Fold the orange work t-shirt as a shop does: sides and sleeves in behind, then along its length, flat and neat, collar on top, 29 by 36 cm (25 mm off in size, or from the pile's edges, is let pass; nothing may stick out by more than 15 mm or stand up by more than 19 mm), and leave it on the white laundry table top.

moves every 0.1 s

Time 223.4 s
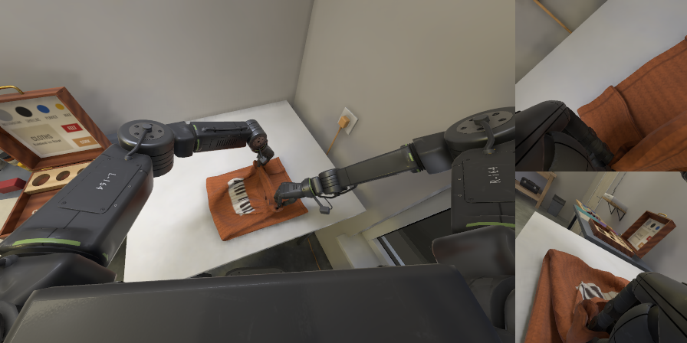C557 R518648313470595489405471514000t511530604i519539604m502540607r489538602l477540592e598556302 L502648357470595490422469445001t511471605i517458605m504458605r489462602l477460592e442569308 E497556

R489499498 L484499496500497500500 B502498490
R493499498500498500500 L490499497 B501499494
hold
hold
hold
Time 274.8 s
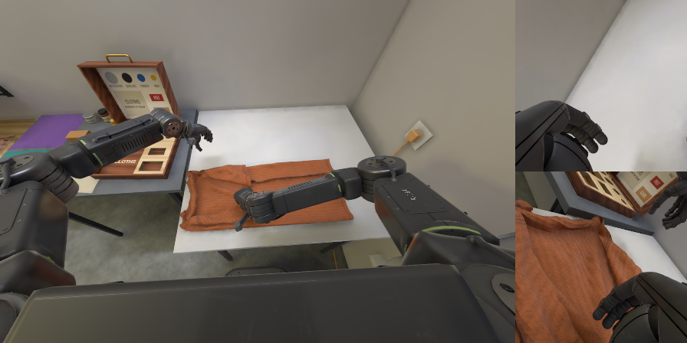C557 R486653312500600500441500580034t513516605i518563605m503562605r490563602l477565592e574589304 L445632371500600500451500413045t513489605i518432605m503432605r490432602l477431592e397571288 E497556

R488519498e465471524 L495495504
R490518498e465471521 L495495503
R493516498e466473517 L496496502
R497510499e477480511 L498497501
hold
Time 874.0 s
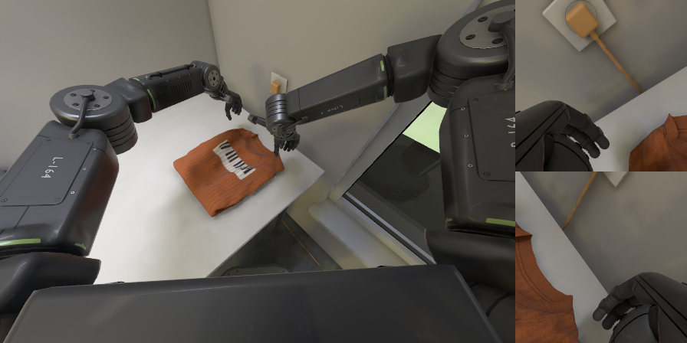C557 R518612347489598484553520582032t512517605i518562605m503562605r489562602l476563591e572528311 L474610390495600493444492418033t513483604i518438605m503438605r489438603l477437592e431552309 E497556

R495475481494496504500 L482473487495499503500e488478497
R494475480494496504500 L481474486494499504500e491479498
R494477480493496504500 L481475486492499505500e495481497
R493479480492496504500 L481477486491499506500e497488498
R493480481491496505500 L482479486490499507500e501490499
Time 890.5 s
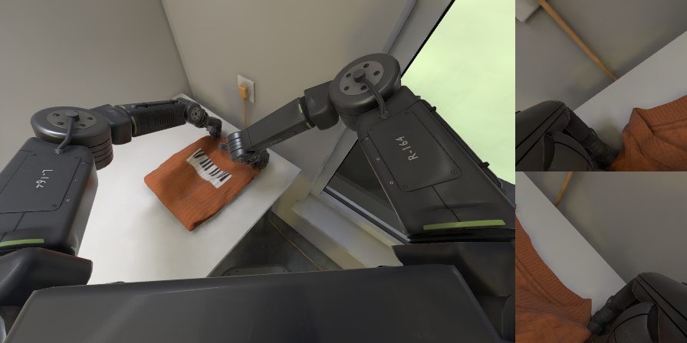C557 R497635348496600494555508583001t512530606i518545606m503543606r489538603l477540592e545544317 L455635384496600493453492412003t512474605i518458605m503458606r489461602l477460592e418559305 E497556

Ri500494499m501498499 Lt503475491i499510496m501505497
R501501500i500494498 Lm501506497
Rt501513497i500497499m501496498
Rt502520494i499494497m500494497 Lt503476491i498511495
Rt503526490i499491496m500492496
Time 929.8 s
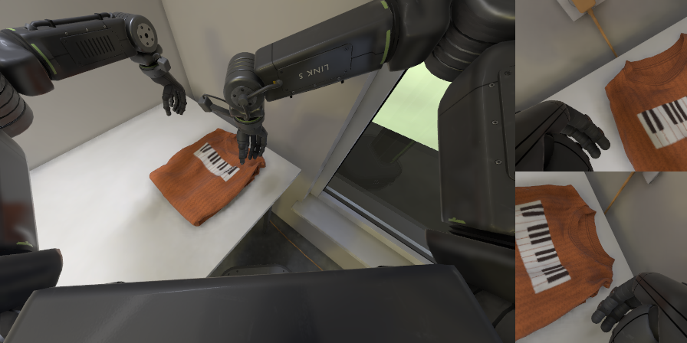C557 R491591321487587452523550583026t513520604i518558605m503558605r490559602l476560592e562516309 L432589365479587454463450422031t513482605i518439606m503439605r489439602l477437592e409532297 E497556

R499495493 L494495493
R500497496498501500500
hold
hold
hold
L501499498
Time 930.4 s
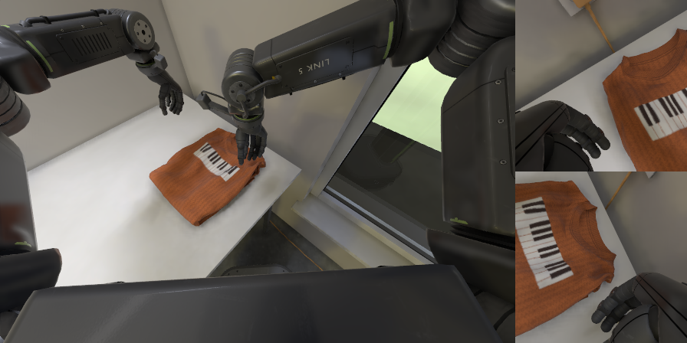C557 R491590320486585450524552582026t513520604i518558605m503558605r490559602l476560592e562515308 L431588364478585453464448423031t513482605i518439606m503439605r489439602l477437592e409531297 E497556

R501500500t500502500i500497500m500497500r500498500l501497500 Lt500497500i500504500m500503500r500502500l500503500
R502501503501501500500t500504500i500495500m500495500r500496500l501495500 L505501501501500499500t500494500i500506500m500505500r500505500l500505500
R503503506503502500500t500504500i500495500m500495500r500496500l500495500 L509503504503500499500i500506500m500505500l500505500
R505505510504503499500t500504500i500496500m500496500r500496500l500496500 L513506507504500498500t500495500i500506500m500505500r500505500l500505500
R506507512505503498500t500502500i500499500m500499500r500497500 L515507508505500498500t500496500m500505500r500505500l500504500
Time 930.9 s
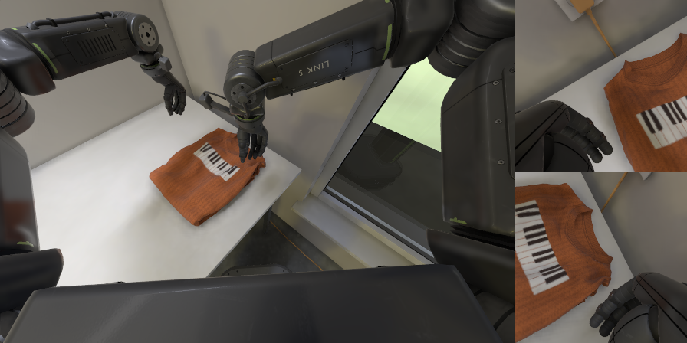C557 R491591323485587453526549583016t513524604i518553605m503553605r490554602l477555592e562515308 L434589366479587455463451421018t513476605i518446606m503445605r489444602l476444592e409532297 E497556

R507509514506504498500t500504499i500497499m500499499 L516509509506501497500t500496499i500503499m500501499
R507510515506504498500t500501500i500499500m500499500 L518510509506501497500t500499500i500501500m500502500r500501500
R508511516507504497500t500503500i500498500m500499500 L519512510507501497500t499499500r500501500
R508512516507504497500t501508498i500496499m500497500 L521513510507501497500e509506507
R508513516508505497500t500500501i500501500m500501500 L521515511508501496500e508506506
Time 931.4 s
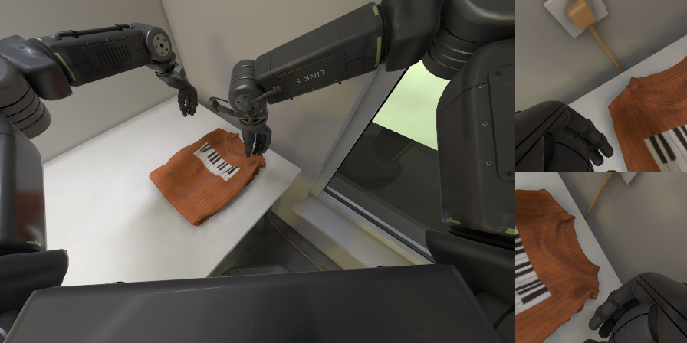C557 R494596330486591462533541585007t513530603i518549605m503551605r490553602l477554592e561516308 L442594371483592464460460418013t512474604i518448606m503448605r489448602l476446592e411534299 E497556

R508514516508505497500m500501500 L521516511508501496500
R508516516508505497500t499496501i500503501 L520517511508501496500
R508517516509505497500e493509505 L520518511508501496500
R508518515509506497500e495514507 L520519511509501496500
R507518514509506497500e495515507 L520520510509501495500
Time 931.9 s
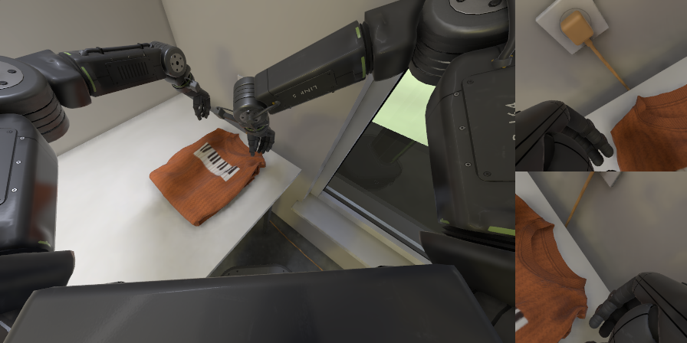C557 R497604338488596474541528586013t513527604i518552605m503552605r490553602l477554592e558518310 L450602377488596475457472414013t512473604i518448606m503448605r489448602l476446592e414538302 E497556

R507519512508505496500 L519520510508501496500
R507519512508505496500 L518521509508501496500
R506520511507504496500 L517521509507501496500
R505520510506504497500 L516522508507501497500
R505521508506504497500 L515522507506501497500
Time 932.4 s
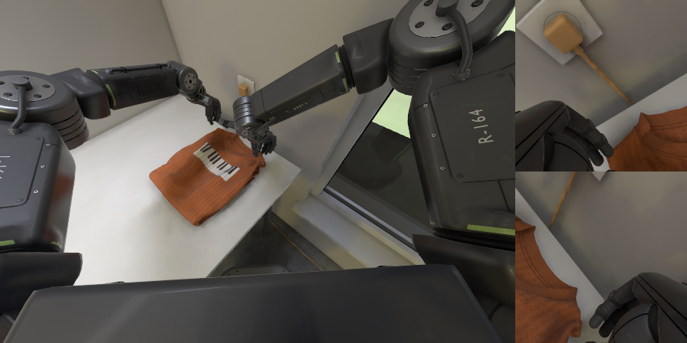C557 R500613344492598485548517586013t512527604i518552605m503552605r490553602l477554592e554523312 L458612382492599486454484413013t512473604i518448606m503448605r489448602l476446592e417544304 E497556

R505520507506504497500e493518507 L514522507505501497500
R505520507505503497500e497523508 L513522506505500497500
R504519506505503497500e497523507 L512521506505500498500
R504519505504503498500e494518505 L511520505504501498500
R503517504504503498500e492515504 L509518503504501498500
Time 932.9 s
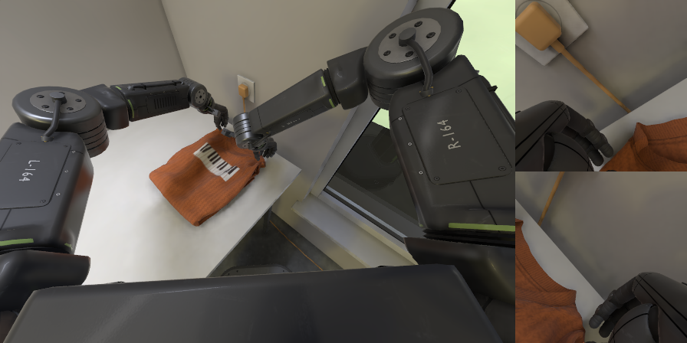C557 R502621347495600492553509584013t512527604i518552605m503552605r490553602l477554592e552531315 L463622385496600492453491412013t512473604i518448606m503448605r489448602l476446592e420551306 E497556

R502515503504502498500e492512503 L508515503
R502513502503502498500e493510502 L507514501503500499500
R502508501 L505509501502500499500
hold
R500500499501500500500
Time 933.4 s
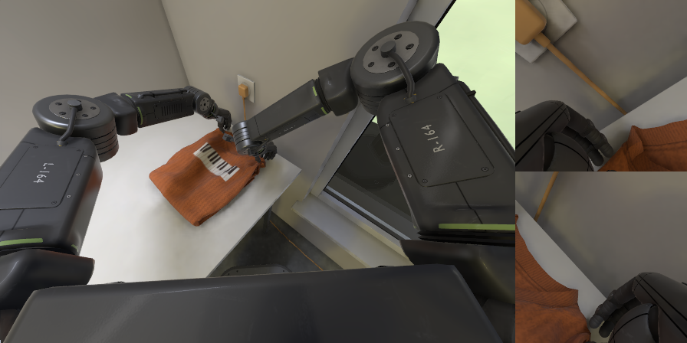C557 R502626348497600495555505583013t512527604i518552605m503552605r490553602l477554592e549534316 L465626387498600495452495412013t512473604i518448606m503448605r489448602l476446592e422555306 E497556

hold
hold
hold
R501501498499500501500 L500500498
R501503498498501502500 L500502498501500500500
R501506497496501503500 L500505498
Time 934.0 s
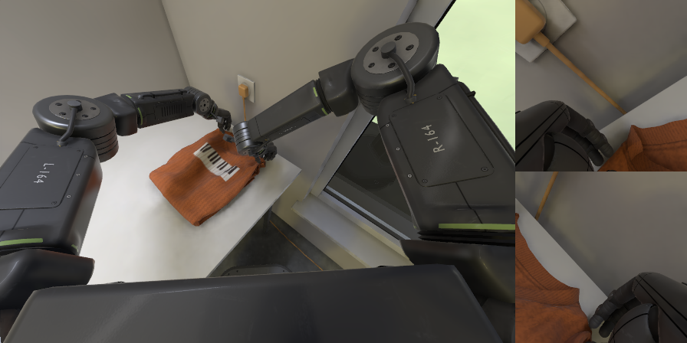C557 R502626348496600495555507583013t512527604i518552605m503552605r490553602l477554592e550535316 L465627387498600496452495412013t512473604i518448606m503448605r489448602l476446592e422555306 E497556

R501507497496501503500 L500506498
R501507496495502503500 L499507498
R501508496495502504500 L500507498
R501508496494502504500 L500508498501500499500
R502509496494501504500e512513502 L500508498
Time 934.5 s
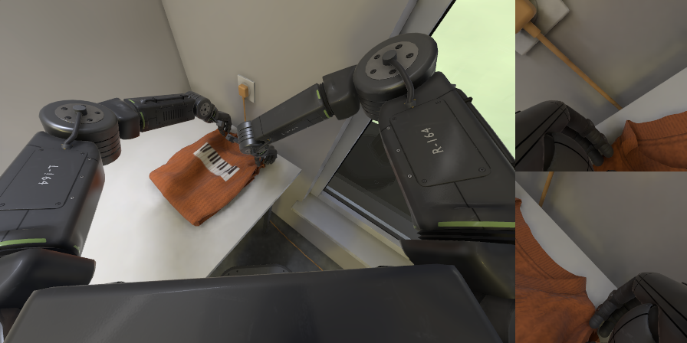C557 R502630347490599487557516581013t512527604i518552605m503552605r490553602l477554592e552538316 L465630386498600496452496412013t512473604i518448606m503448605r489448602l476446592e422557306 E497556

R502508496495501504500e513515502 L499508498
R502508496495501503500e512517502 L499507498501500500500
R501507496496502503500e509513501 L500506497
R501506497496501502500 L500505497
R500503498498501502500
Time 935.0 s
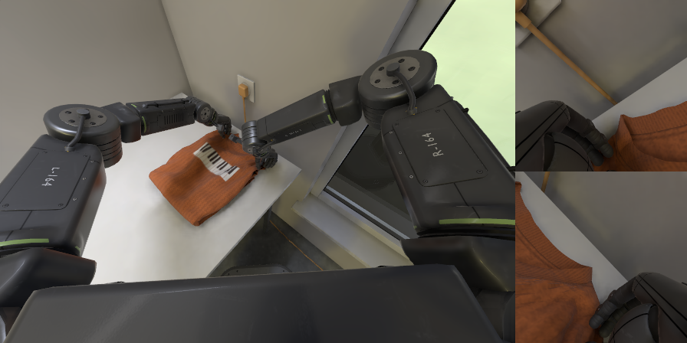C557 R502633345486597481557524578013t512527604i518552605m503552605r490553602l477554592e556543317 L464633386499600497452497412013t512473604i518448606m503448605r489448602l476446592e422559306 E497556

L500501498
hold
hold
R501500499
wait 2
R501500499 L500499498
R502500500
R503500501 L499499497
R503500502 L498499496
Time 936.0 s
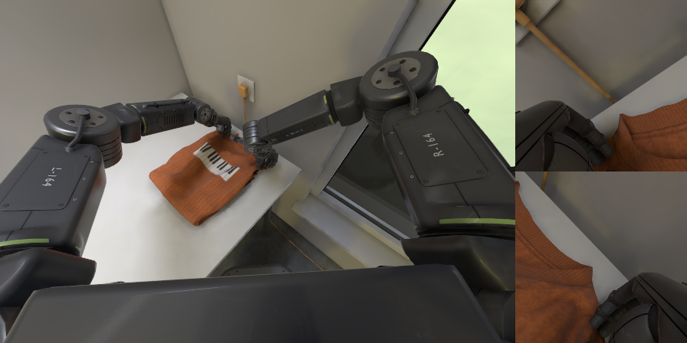C557 R503633346485597480557525578013t512526604i518552605m503552605r490553602l477554592e557543317 L464634386499600497452497412013t512473604i518448606m503448605r489448602l476446592e422559306 E497556

R504500502 L498499495
R504500502t501500500 L498499495e499498500
R504500502 L498499496e500498500
R504500502 L499499496e500498500
R503501502 L499499496
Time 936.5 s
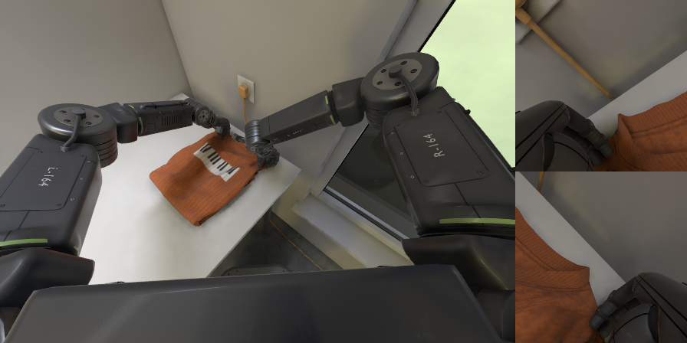C557 R504634347485597480557525578013t513526604i518551605m503552605r490553602l477554592e558544317 L463634385499600497452497412013t512473604i518448606m503448605r489448602l476446592e421558305 E497556

R503500501 L499499496500501500500
hold
Rt499501500
hold
Ri501502500
hold
Ri500503500
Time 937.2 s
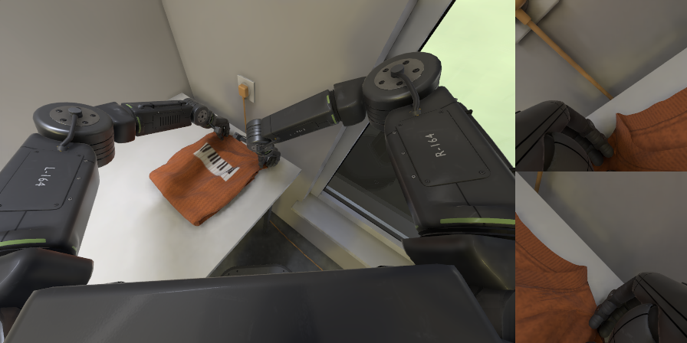C557 R505633347485597480557525578013t512526605i518551605m503552605r490553602l477554592e558544317 L463634384499600497451497413013t512473604i518448606m503448605r489448602l476446592e420558305 E497556

R500498499 L500498499
R500494499500499500500 L500494499
R500490500i500502501 L500490498
R501485500500498500500i500501501 L501486498
R501482499500498500500i500499500 L501483498500499501500
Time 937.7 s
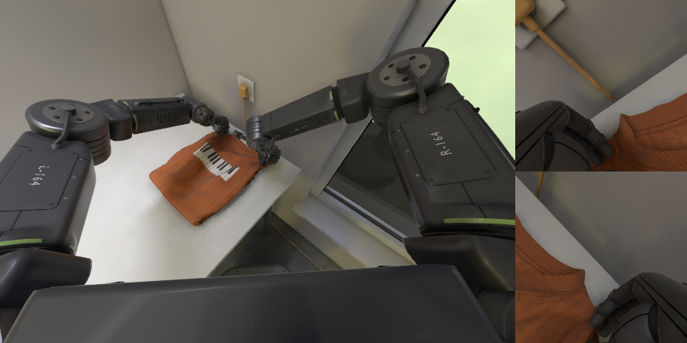C557 R505630347485597480556525579014t512527604i518554606m503552605r490553602l477554592e559542317 L463631384499600497451497413013t512473604i518448606m503448605r489448602l476446592e419556305 E497556

R501480499500498499500 L501481499
R500481499500498499500i500498500 L500481498499500501500
R500481500500498500500 L500482498
R500483499500498500500 L500483498499500500500
R500485499500498500500 L501485498
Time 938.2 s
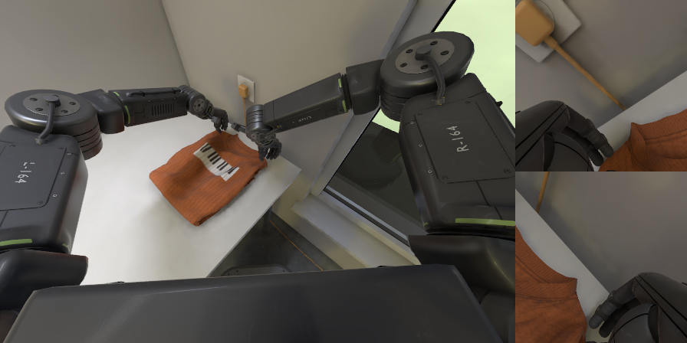C557 R505622347487597479554525580013t512527604i518552606m503552605r490553602l477554592e561537316 L462623384498600496452496412013t512473604i518448606m503448605r489448602l476446592e418551304 E497556

R500488499 L501489498
hold
L500497499
hold
hold
hold
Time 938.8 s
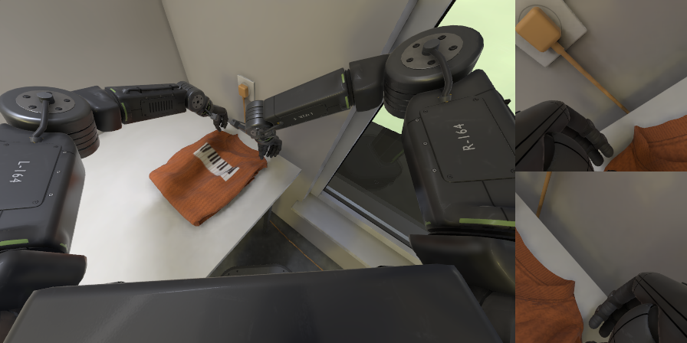C557 R505620348487597479553525581013t512527604i518552606m503552605r490553602l477554592e561535315 L462621384498600496452495412013t512473604i518448606m503448605r489448602l476446592e417550304 E497556

R500495497500499501500t500494500i500505500m500505500r500505500l500506500 L498495498499500501500t500505500i500495500m500495500r500494500l500495500
R499491494499498501500t500489500i500511500m500511500r500510500l500511500 L496490498498499501500t500511500i500489500m500489500r500490500l500490500
R498486491498497501500t500484500i500516500m500515500r500516500l499515500 L494484498497499502500t500516500i500484500m500485500r500488500l500486500e501490499
R498484490498497501500t500482500i500518500m500517500r500513501l500515500 L492481497497499502500t500518500i500482500m500484500r500485500l500485500
R497482488498496502500t500481500i500518500m500518500r500518500l501514498 L491478496497499502500t500519500i500482500m500482500r500484501l501485499
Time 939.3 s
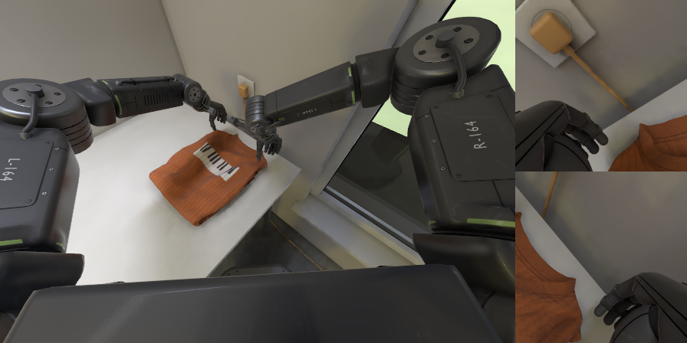C557 R504616345487596477550527582049t512509605i518571606m503570605r490569603l476572592e563533315 L460616383496600493453492412048t512491605i518430606m503431606r489432602l476429592e417547304 E497556

R496480487498495502500t500481500i500518500m500518500r500518500l501513496 L489477495496499503500t500519500i500482500m500481500r500482500l501486496
R495479485497495502500t501483499i500515499m500517500r500516500l501510496e502483495 L488476495495499503500t501517499i500485499m500482500r500483500l501488495
R495478484496495502500i500509498e499479494 L486476494495499503500i500490498l500491496
R494478483496495502500r500506500l499507497e499478493 L485475493495498503500r500493499l499494497
R494477482497494502500l499505497 L484476492494498503500r500496500
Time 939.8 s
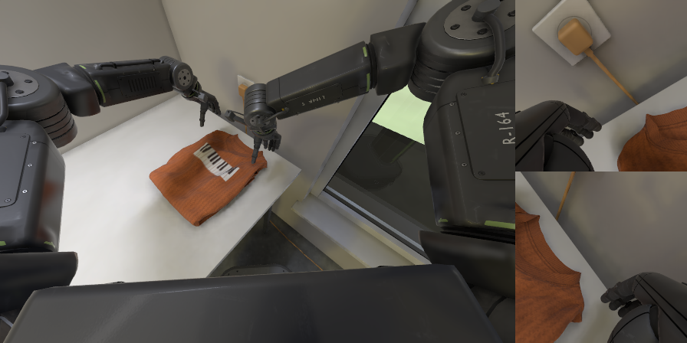C557 R502607338486595472543532584081t513490603i518588604m503589605r490589603l477585587e564526312 L454606381492599486455484412081t513510603i518411604m503410606r489412602l477413586e414542302 E497556

R493478481496494502500 L483476492493498503500t500501500
R493478481495494503500 L482477491492499504500r500499500
R492479480493494503500e502488495 L481477490491499504500
R491479480492494503500e499484493 L481478489491499505500
R491479479492494503500e498484493 L481479488491499505500
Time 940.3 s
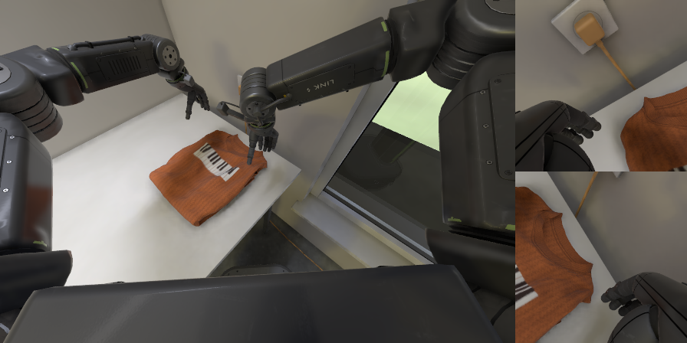C557 R498598330485591462534541585081t513489603i518589604m503590605r490590603l477585587e565519310 L446597377487596473458470414081t513511603i518411604m503410606r489410602l477414587e413537301 E497556

R490480479492494503500e500492496 L480480487491499505500
R491481479492494503500e501495497 L480482486491500505500
R491483480492494502500e498493497 L480483487491499505500
R491484480493494502500e495489495 L481484486492499504500
R491486481494495502500e495490496 L481485486492499504500
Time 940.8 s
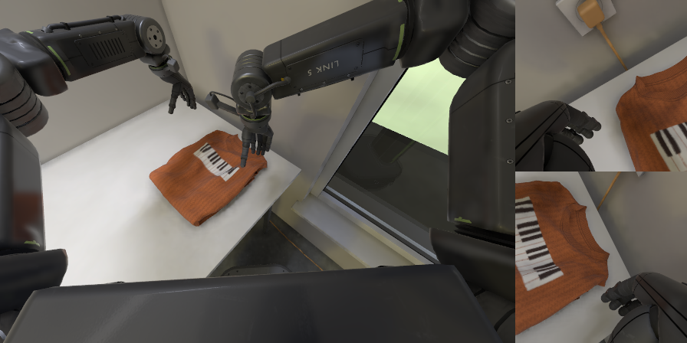C557 R494590321486586451525551582081t513489603i518589604m503590605r490590603l477585587e565515307 L437590371482590461462457418081t513511603i518411604m503410606r489410602l477414587e412533299 E497556

R491487482494496502500e497494497 L482487486493500504500
R492489483494496502500 L483489487493500503500
R494490485495496502500 L486491489494500503500e501495499
R495492487496496502500 L489493491495499502500e502494499
R497495491 L493495493
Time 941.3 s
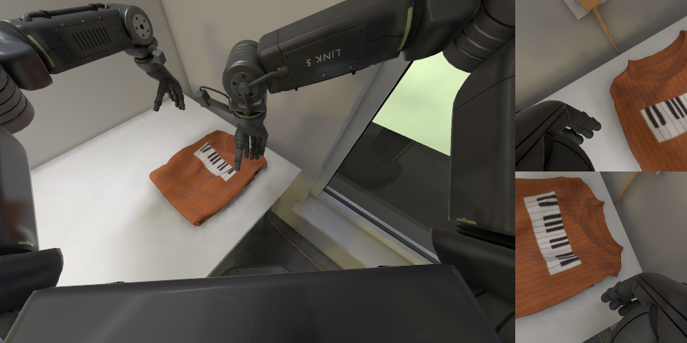C557 R491586315487582444519557580081t513489603i518589604m503590605r490590603l477585587e564513306 L430586366478586453464448422081t513511603i518411604m503410606r489410602l477414587e410530298 E497556

hold
hold
L501499499500500501500
hold
R501499499
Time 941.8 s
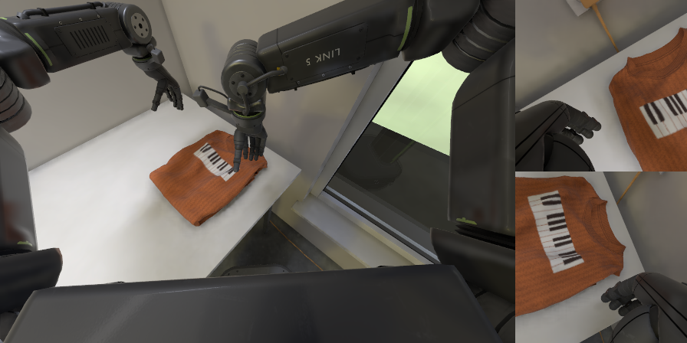C557 R491585314487581444518558579081t513489603i518589604m503590605r490590603l477585587e564513306 L430585366478585452465448422081t513511603i518411604m503410606r489410602l477414587e410530297 E497556

hold
R500499498 L501499497
R495497497 L500497493
R490495495499500500500e488493498 L500495488
R485493493e482489495 L499493483
R482491491e480489495 L499492480
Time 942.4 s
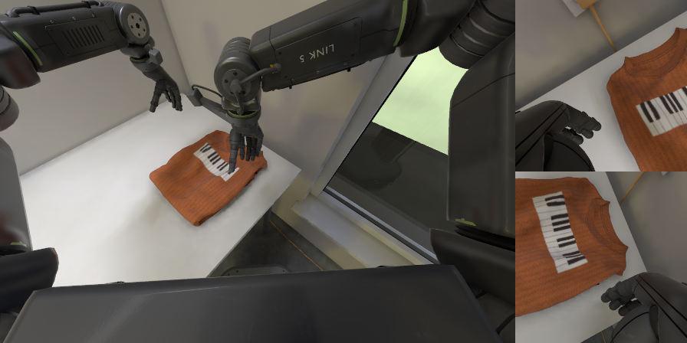C557 R488584313487581443518559579081t513489603i518589604m503590605r490590603l477585587e561511305 L429584363478585453465448422081t513511603i518411604m503410606r489410602l477414587e408528295 E497556

R479490490499500501500e480493497 L499490477
R477489489 L499489476
R476489490498501501500 L500489475
R476490489 L500489475e488487484
R477490490 L500489476e491484484
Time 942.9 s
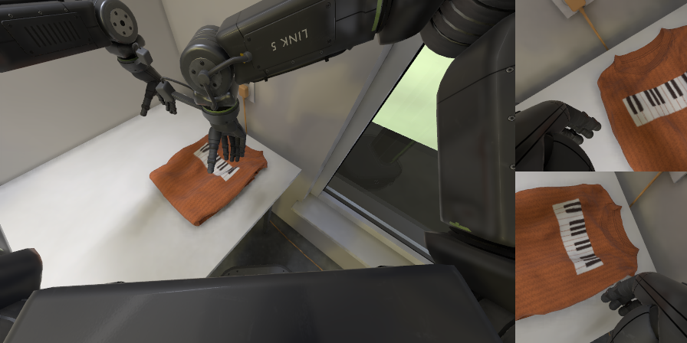C557 R478580309486580441519560578081t513489603i518589604m503590605r490590603l477585587e552508304 L429580353478585453465448422081t513511603i518411604m503410606r489410602l477414587e401524288 E497556

R479490490499500500500 L500489477e492485485
R483491491 L500491480e493491488
R486493493499500501500 L500493484
R492496495 L500496490
L501497495
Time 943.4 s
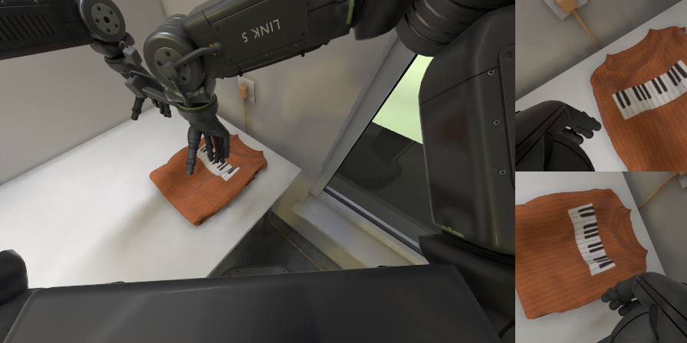C557 R470576306486579440518561577081t513489603i518589604m503590605r490590603l477585587e546508304 L429577346478585453465448422081t513511603i518411604m503410606r489410602l477414587e397519282 E497556

hold
hold
hold
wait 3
R502499500 L502499499
hold
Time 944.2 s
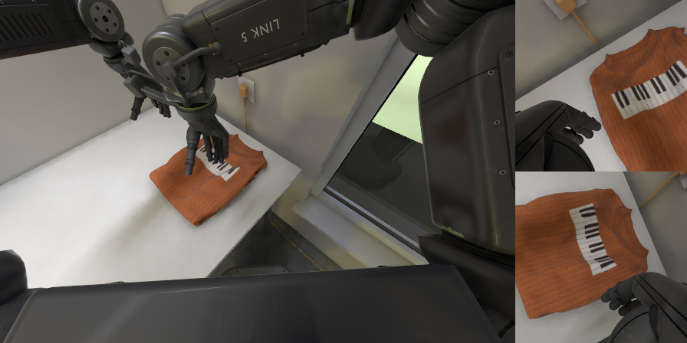C557 R470576306485579440518561577081t513489603i518589604m503590605r490590603l477585587e546508304 L429577345478585452465448422081t513511603i518411604m503410606r489410602l477414587e397519282 E497556

hold
hold
hold
hold
hold
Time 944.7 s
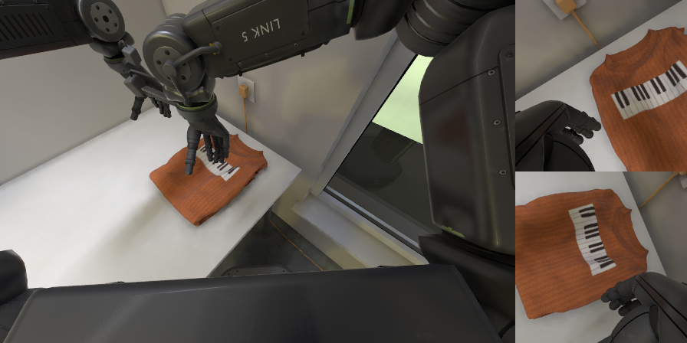C557 R470576306485579440518561577081t513489603i518589604m503590605r490590603l477585587e546508304 L429576345478585452465448422081t513511603i518411604m503410606r489410602l477414587e397519282 E497556

hold
hold
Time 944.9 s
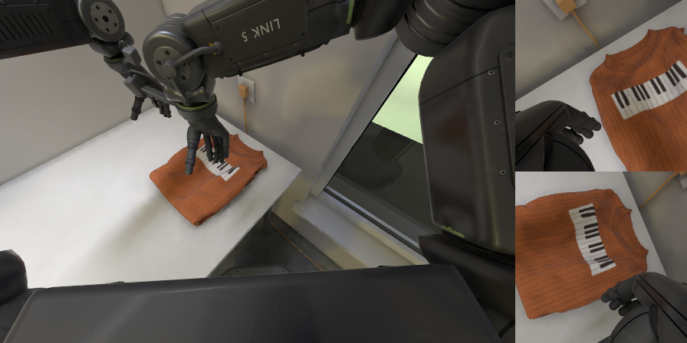C557 R470576306485579440518561577081t513489603i518589604m503590605r490590603l477585587e546508304 L429576345478585452465448422081t513511603i518411604m503410606r489410602l477414587e397519282 E497556

hold
hold
hold
hold
hold
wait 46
done
